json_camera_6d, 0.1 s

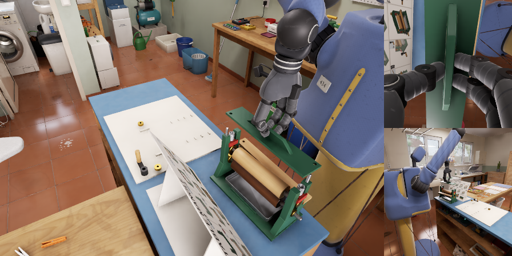R 212 2 661, -1 77 64, 85 -33 41, 6, tips 0 -14 176, 15 15 178, -15 15 178. Base. Camera 1595, 0 -78 -62
{"arm": {"position": [0.212, 0.002, 0.661], "rotation": [-0.529, -0.543, 0.651, 0.848, -0.330, 0.414], "gripper": 0.006, "thumb": [0.000, -0.014, 0.176], "index": [0.015, 0.015, 0.178], "middle": [-0.015, 0.015, 0.178]}, "base": [0.000, 0.000, 0.000]}

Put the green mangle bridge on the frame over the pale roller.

{"arm": {"position": [0.213, 0.021, 0.676], "rotation": [-0.566, -0.522, 0.638, 0.824, -0.358, 0.439], "gripper": 0.000, "thumb": [0.000, 0.005, 0.167], "index": [0.015, -0.002, 0.170], "middle": [-0.015, -0.002, 0.171]}, "base": [0.000, 0.000, 0.000]}
